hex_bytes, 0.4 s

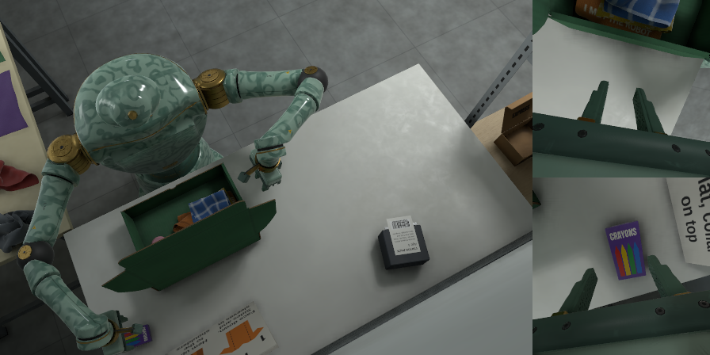R -469 1344 58, 6 100 2, 33 0 -94, 71. L -72 1264 493, -16 98 -8, -46 -1 89, 36. Base. Camera 2210, -4 93 37, 100 5 0

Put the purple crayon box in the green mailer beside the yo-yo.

81486B9707EF7A58135DE800800800800800800ACC800800800
